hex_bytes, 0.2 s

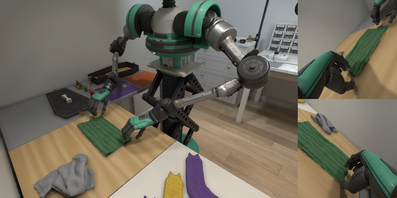R -307 536 800, -21 93 -31, -52 -38 -77, 36, tips 15 22 124, 21 72 125, 4 73 125, -13 73 121, -28 75 109. L -103 535 599, -37 93 -6, 92 37 15, 36, tips 15 -21 125, 21 -72 125, 4 -72 126, -13 -73 122, -28 -75 109. Base. Camera 1330, -2 50 87, 100 5 0

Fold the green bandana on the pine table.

8098077A08008008008BA8008008008008008008008008008008008008008008008017F47A48008008008BB800800800800800800800800800800800800800800800800800800
